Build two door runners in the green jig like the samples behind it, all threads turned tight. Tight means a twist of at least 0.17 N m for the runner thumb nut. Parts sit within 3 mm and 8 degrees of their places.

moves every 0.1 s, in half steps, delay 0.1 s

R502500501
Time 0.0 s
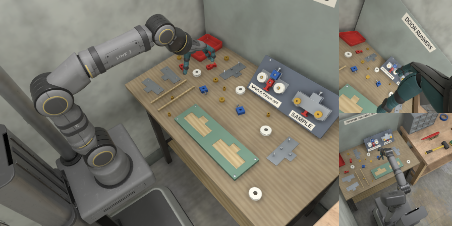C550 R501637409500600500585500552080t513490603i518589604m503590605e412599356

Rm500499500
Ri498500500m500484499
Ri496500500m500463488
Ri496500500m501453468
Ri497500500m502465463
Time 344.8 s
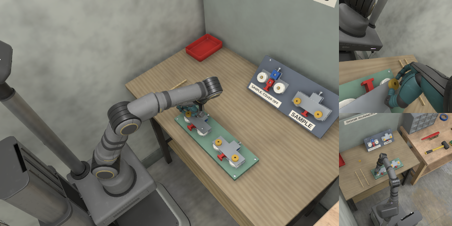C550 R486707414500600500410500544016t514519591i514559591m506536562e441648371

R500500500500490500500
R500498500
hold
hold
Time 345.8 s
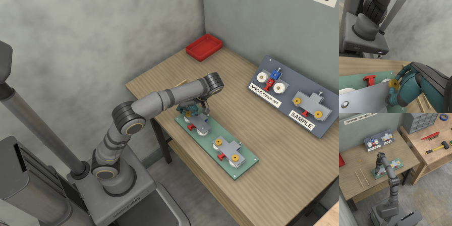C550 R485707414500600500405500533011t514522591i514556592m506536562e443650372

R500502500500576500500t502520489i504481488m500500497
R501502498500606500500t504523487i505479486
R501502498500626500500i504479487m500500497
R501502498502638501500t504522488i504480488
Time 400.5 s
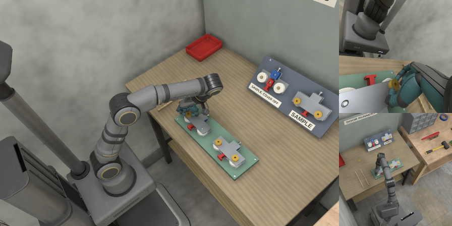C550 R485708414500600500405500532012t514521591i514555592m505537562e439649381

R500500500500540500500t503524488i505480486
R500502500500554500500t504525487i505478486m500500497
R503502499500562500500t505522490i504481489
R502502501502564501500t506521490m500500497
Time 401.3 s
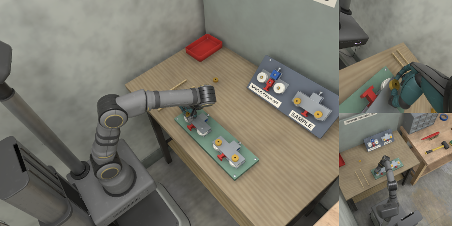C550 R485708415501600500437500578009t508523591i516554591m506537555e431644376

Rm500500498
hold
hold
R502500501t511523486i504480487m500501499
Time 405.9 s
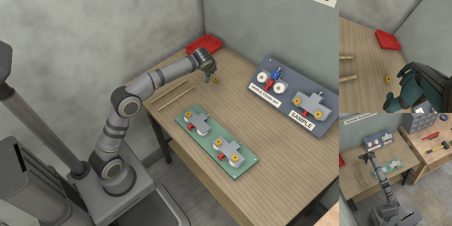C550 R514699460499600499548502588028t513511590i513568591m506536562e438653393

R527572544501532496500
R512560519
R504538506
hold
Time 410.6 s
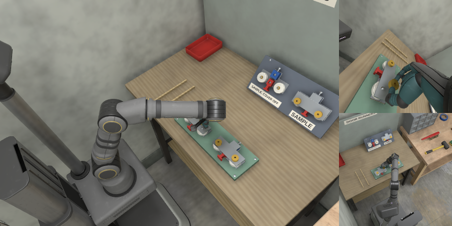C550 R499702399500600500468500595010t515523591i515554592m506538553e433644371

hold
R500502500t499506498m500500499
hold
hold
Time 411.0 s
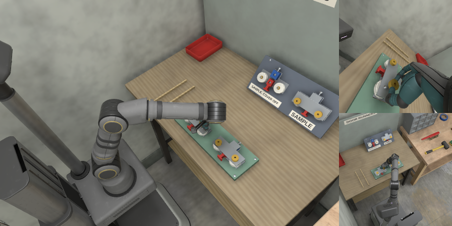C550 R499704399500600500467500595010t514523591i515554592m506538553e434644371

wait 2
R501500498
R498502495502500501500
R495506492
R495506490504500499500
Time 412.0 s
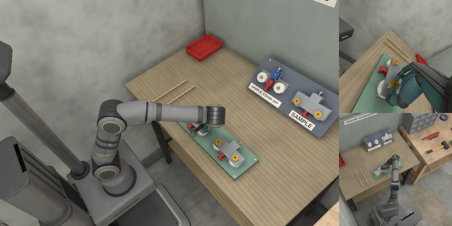C550 R498705397500600502467498595010t514523591i515554592m506538552e433644370

R500510500
R500510500
hold
hold
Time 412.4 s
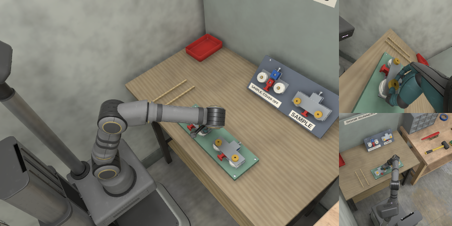C550 R498707397500600502467498595010t514523591i515554592m506538552e433644370

R500500500
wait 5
R503500499500528500500
R503500499500558500500
R503500499500594500500
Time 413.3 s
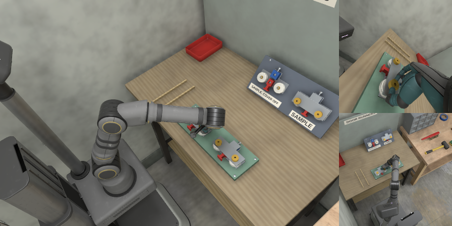C550 R498707397500600502470498595010t514522591i515554592m506538552e433643370

R501502498500618500500
R501502496500632500500
R501502496500636500500
R499502496500632500500
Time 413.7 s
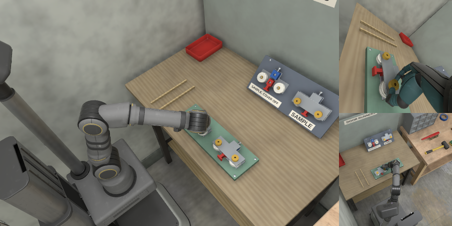C550 R498707397501600501529499596010t514523591i515554592m506538552e418639367

R499502496500624500500
R499502496501614498500
R499502497501608498500
R499502497501604498500
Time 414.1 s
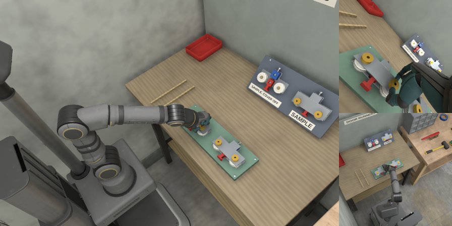C550 R498707397501600500586500552010t514523591i515554592m506538552e404637364

R498502499500608500500
R497502497500612500500
R499502497498620499500
R497502497496628499500
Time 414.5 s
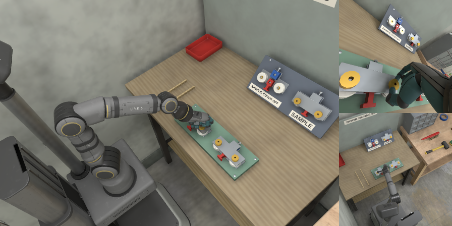C550 R498707397500600500600500493010t514523591i515555592m506538552e402638368

R499502497496636499500
R496500499499640497500
R498500499498642499500e641532509
R498500499498642499500
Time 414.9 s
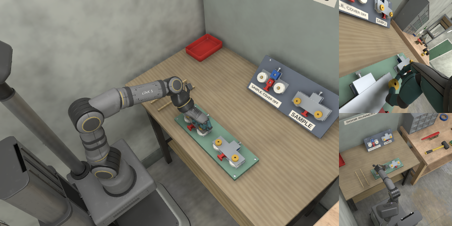C550 R498707396500600500569500428010t514523591i515554592m506538552e416638370

R497502501497632501500
R496502501497610501500
R497502501497580503500
R498502499497546503500
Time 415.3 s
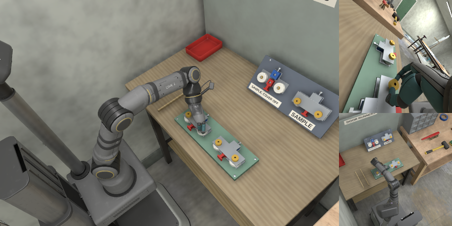C550 R498707397500600499501499400010t514523591i515554592m506538552e436645373

hold
R498500499
hold
hold
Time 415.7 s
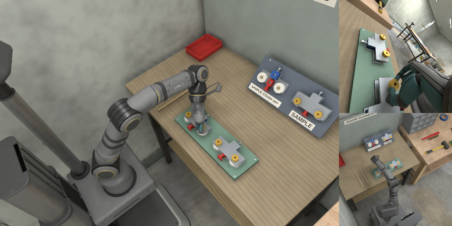C550 R497707397500600498481498402010t514523591i515554592m506538552e440648374

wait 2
R498500499502498501500t500503499i501494498
R500500500502490501500t500501500i500499500
R500500500504460499500t500499500i500501500
R502500501504426501500t500498500i500502500
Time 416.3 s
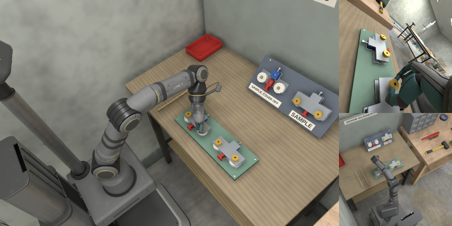C550 R497707397500600499484499401011t514522591i515554592m506538552e440648374

R503498499502396501500t499497500i500502500
R503498499500378500500t499497500i500502500
R500498500500368500500i499502500
R500498500500364500500i500502499
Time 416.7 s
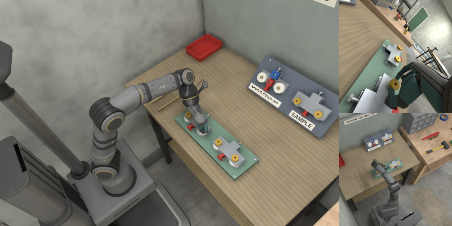C550 R498707397500600501541501409015t514519591i515557592m506538552e428642371

R500500500500362500500t500500499m500499504
R502500501500364500500m500499505
R502498501501370498500t500501500m500500505
R504496499501378496500i499500500m500500505
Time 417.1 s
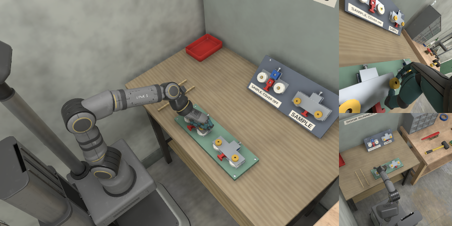C550 R497707397498600500593502463016t514519590i515559591m506536556e408638370

R504494499501384496500
R506496500501388496500
R504498499501388498500
R504498499501384498500
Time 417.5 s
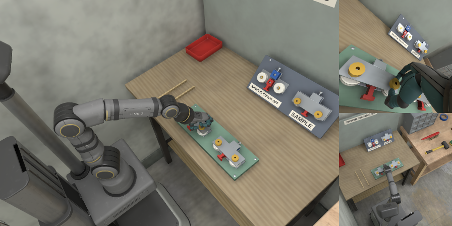C550 R497707397498600500596502528016t514519591i514559592m506537560e401638366

R504498501501380498500
R504498501501372496500m500500501
R503498503503366497500m500500502
R503498503503364499500
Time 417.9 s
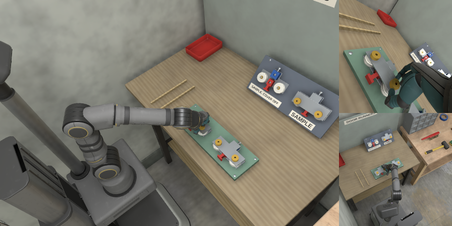C550 R497707397499600499556502583016t514519591i514559592m506536561e410638365

R504498501503366499500
R502500501503382499500
R500502500502404501500
R498502499502438501500
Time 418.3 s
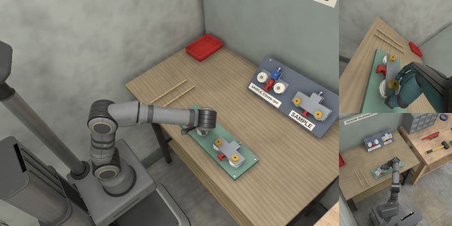C550 R498707397500600500487500599015t514520591i514559592m506537562e427641369

hold
hold
hold
hold
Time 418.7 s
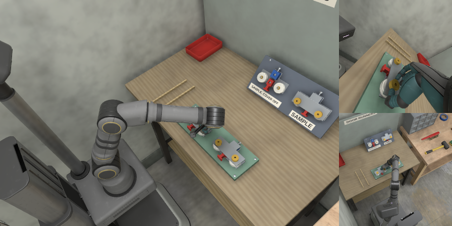C550 R498707397500600500467500595015t514520591i514559592m506537562e433644370

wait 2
R502498501t501505500i501495500
R502498501498502499500
R502498501498508499500t501503500i501495500
R502500501500522500500t501505497i501495497m500500499
R500500500500548500500t501515493i502487493m500500497
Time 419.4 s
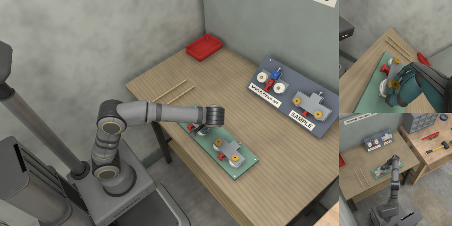C550 R498707397500600500470501595011t514522591i515555592m506537562e433643370

R501502498500578500500t502523488i504481487
R501502498500610500500t502523488i504480487m500500497
R501504498500632500500t503521489i504481489m500500497
R501504498502642501500t503520490i504482490
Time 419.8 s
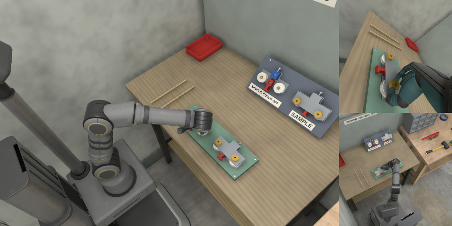C550 R498707397500600499515501599010t514523591i515556591m506537559e424640368

R501504498502642501500t504523488i504479488m500500497
R501504498502632501500i505479487
R501504498501620498500m500500497
R501504498501612498500t503522488i505479488e455502518
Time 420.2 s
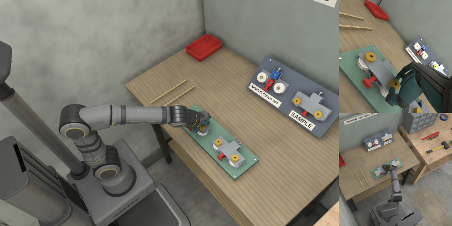C550 R498707397499600499581501558010t514523591i514556591m506537555e407637364

R500504500501608498500
R500504500500608500500t502521488i504480488m500501499
R500504500500612500500
R500506500500624500500t502520489i504481489m500501499
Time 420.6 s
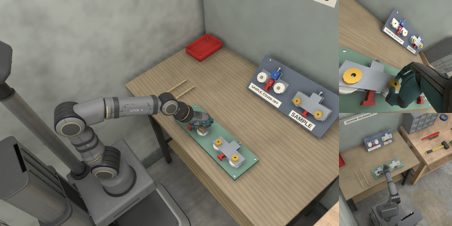C550 R498707397499600500600501500010t514523591i515556591m506537553e401638367

R500504500498636499500
R501504498498646499500
R501504498498652499500
R501504498498654499500
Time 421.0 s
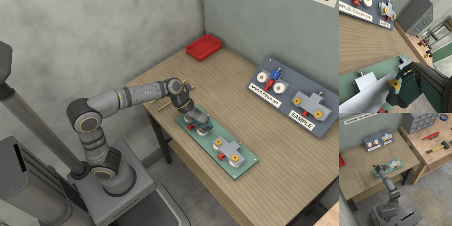C550 R498707397499600501572502431011t514524591i515556591m506538553e412638370

R498504499497652501500
R498504499497628501500
R498504499497600503500
R498504499497560503500
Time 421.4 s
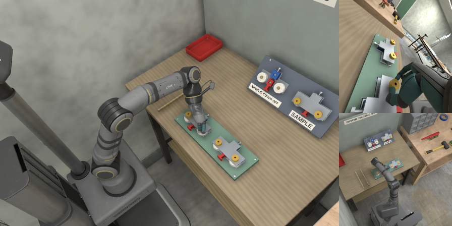C550 R498707397501600501500501400011t514523591i515556591m506538553e434644372

hold
hold
R498504499499504502500
hold
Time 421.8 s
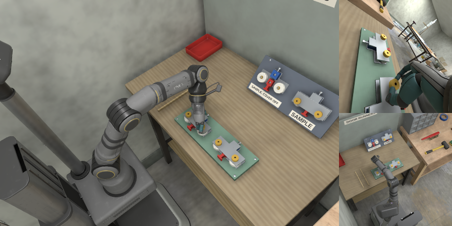C550 R498707397501600500481500402011t514523591i515556591m506538553e440648374

hold
hold
R498502499499498502500t501511496i502489496
R498502499499490502500t499500500i500499500
R499500497499460502500t500499500i500501500
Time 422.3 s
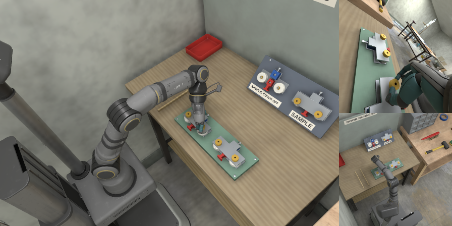C550 R498707397501600500481500402011t514523591i515556591m506538553e440648374

R501500498499426502500t499498500i499502500
R501498498500394500500t499498500i499503500
R501498498500376500500i500502500
R501498498500368500500t500498500i500501500m500499502
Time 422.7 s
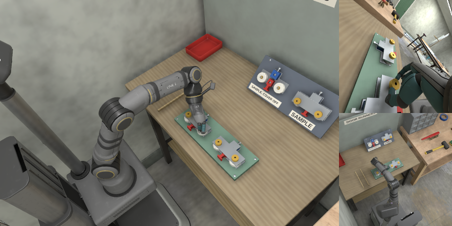C550 R498707397500600501514501401014t514521591i514558592m506538553e433644372

R500498500500364500500m500499506
R500498500500364500500m500498506
R500498500500364500500m500499506
R503498499501370498500m500500504
